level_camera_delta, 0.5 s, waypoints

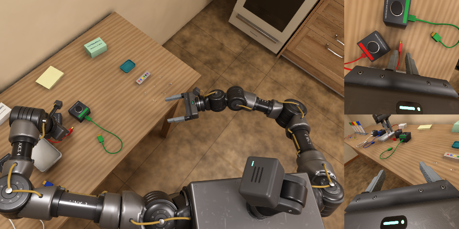R 150 1075 554, -93 34 -11, -11 0 99, 92. L -275 1100 443, 21 94 27, 79 0 -61, 22. Camera 1172, 13 89 44, 99 -15 0

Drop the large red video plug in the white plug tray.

R500500500 L504554510500489500500
